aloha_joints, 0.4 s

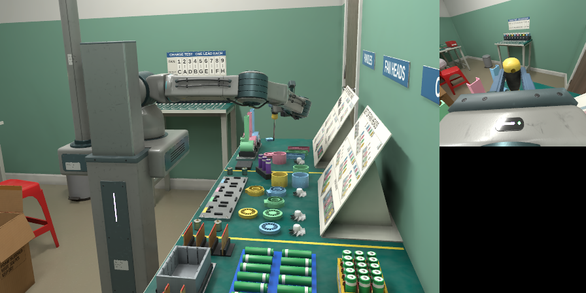R joints 99 88 71 81 16 50 -111, 529 -418 1009, 87 49 -7, 49 -87 1, 33. Torso joints 583. Base. Camera -1285 -548 1285, 95 20 -24, 20 -98 -4
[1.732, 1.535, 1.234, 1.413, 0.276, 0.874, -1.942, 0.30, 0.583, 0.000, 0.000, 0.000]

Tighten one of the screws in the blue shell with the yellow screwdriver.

[1.700, 1.614, 1.217, 1.354, 0.265, 0.885, -1.986, 0.00, 0.583, 0.000, 0.000, 0.000]
